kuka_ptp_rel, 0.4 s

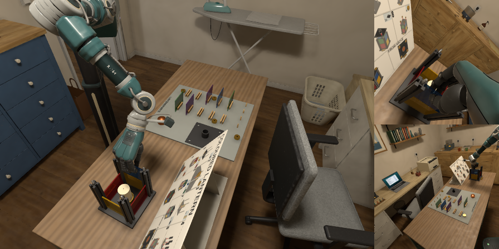R joints 16 112 -68 93 69 -59 128, 181 -711 156, -4 -5 -100, -51 -86 6, 0, tips 15 38 123, 23 53 125, 6 52 125, -10 35 64, -20 40 55. Torso joints 822. Base. Camera 289 -1145 769, 10 71 -70, 99 -13 2

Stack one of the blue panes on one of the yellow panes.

PTP_REL {A1 -0.12, A2 -0.64, A3 -0.07, A4 -0.53, A5 -0.27, A6 0.13, A7 0.14}
SET_thumb({thumb_x -1.6, thumb_y -18.3, thumb_z 7.2})
SET_index({index_x 1.9, index_y 7.3, index_z 3.4})
SET_middle({middle_x 1.4, middle_y 8.3, middle_z 4.8})
SET_ring({ring_x 0.1, ring_y 0.0, ring_z 0.9})
